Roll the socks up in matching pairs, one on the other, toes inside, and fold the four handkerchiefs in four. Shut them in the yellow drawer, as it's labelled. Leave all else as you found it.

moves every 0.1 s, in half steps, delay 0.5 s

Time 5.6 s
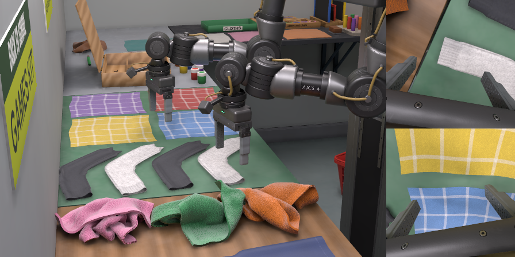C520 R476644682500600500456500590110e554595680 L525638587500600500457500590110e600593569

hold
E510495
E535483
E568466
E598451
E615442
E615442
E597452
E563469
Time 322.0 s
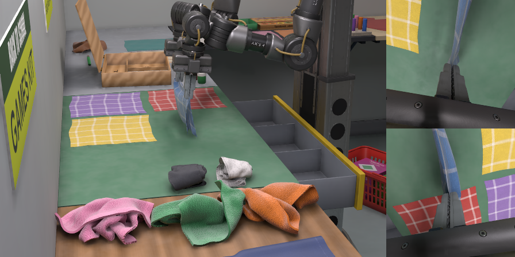C520 R490626719488599498402488483002e529592788 L498626671488599498598512517002e579593676

hold
hold
hold
hold
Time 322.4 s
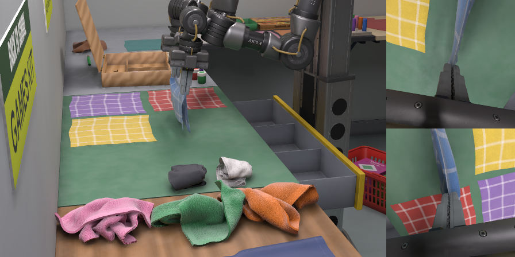C520 R488623719487599497402486483002e527592787 L495623670487599498598513517002e576593676

R499500502
hold
hold
hold
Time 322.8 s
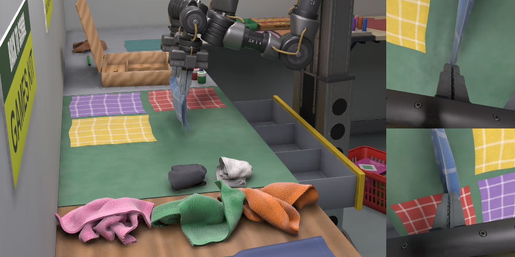C520 R487623719487599498402486483002e527592787 L495623670487599498598513517002e576593676

hold
hold
hold
hold
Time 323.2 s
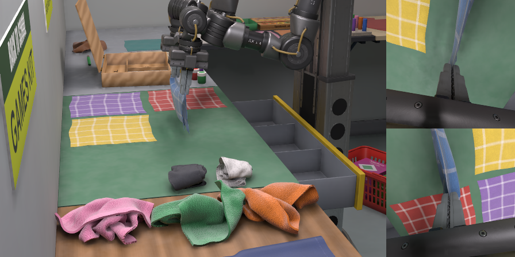C520 R487623719487599497402487483002e527592787 L495623670487599498598513517002e576593676

R502502501499500502500 L503502499499500502500
R506506502 L506506500
R510512501501500504500 L510510501499500504500
R512514502500500506500 L512514502498500506500
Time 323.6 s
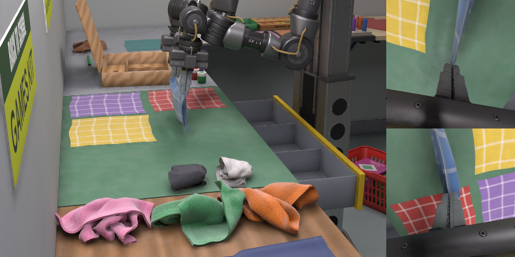C520 R487623719487599497402487483002e527592787 L495623670487599498598513517002e576593676

R514516503500500506500 L515518501500500506500
R518518504498500506500 L518520502500500506500
R521522505497500508500 L522520504499500508500
R525522507499500508500 L526522505497500508500
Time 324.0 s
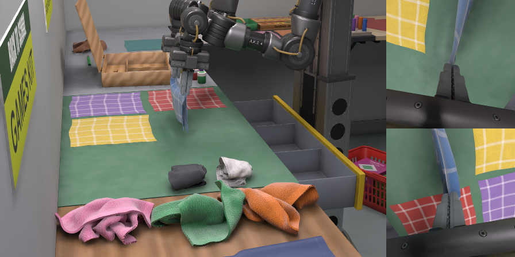C520 R488623719486599497403486483002e527592787 L496623670486599498597514517002e577593676

R530524506499500508500 L530524504497500508500
R532526505499500508500 L534528506497500508500
R534528506499500508500 L534528506499500510500
R534528506499500508500 L534526506499500510500
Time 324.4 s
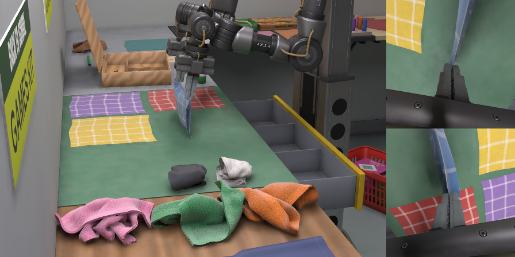C520 R492628719481598496404480483002e527593793 L500628671481598497597520517002e585595677

R534528506498500506500 L534526506499500508500
R534528506498500506500 L532528505499500508500
R531528507497500508500 L532528505497500508500
R531528507499500508500 L532528505497500508500
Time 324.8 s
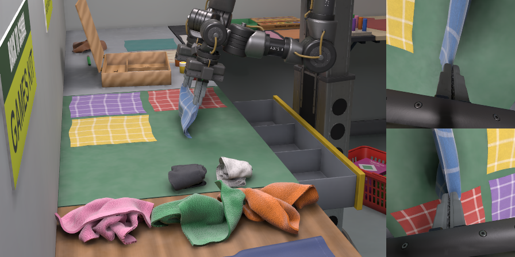C520 R497632720475597496405475483002e525592798 L505632672476597496596524517002e593595677

R531528507500500506500 L530528504499500508500
R532528505500500506500 L530528504500500506500e545494510
R528526506498500506500 L530526504498500506500e541494504
R528524506498500506500 L530524504498500506500e539492497
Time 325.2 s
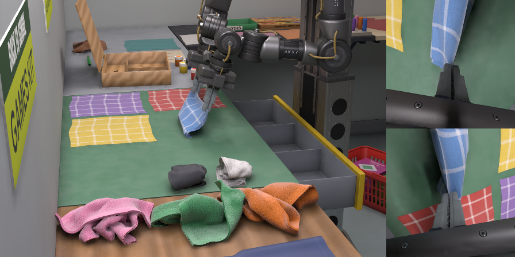C520 R504638721470595494406470483002e521591802 L512638673470595495594530517002e604596677

R528522506500500506500 L528524504497500508500
R528522504500500506500 L527522503499500508500
R530522504500500506500 L528522504500500506500
R530520506498500506500 L528520504500498506500
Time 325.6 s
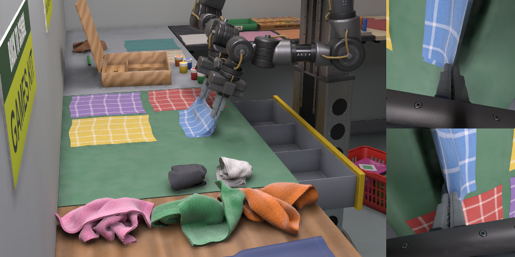C520 R511644723465593494408465484002e514589802 L518644674466594494592535516002e614594676

R528518506499500504500 L528518506498498506500
R521516505501500504500 L524516504498500506500
R516512503 L516512502
R510508501499500502500 L513508500
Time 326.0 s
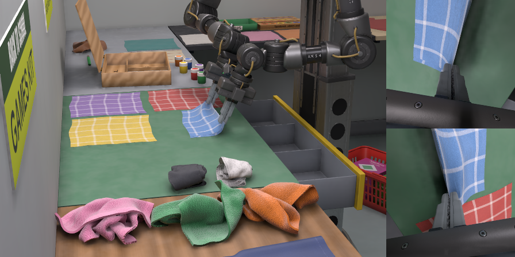C520 R516648724461592493410460484002e510587800 L524648675461592493590540516002e622593675

L506504500
hold
hold
R502500501502500501510 L498500499499500502510
